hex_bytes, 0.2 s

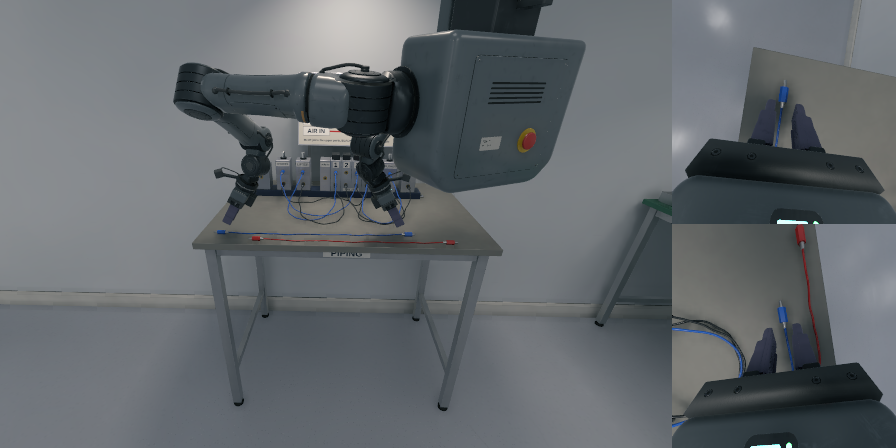R 216 445 953, 50 86 0, 0 0 -100, 25. L -344 444 949, -50 87 0, 1 0 100, 25. Base. Camera 504, 1 44 90, 100 -2 0

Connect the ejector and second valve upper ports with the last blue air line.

8387FB8827FB7F27EDBAE8228028778078007F3BAF800800800
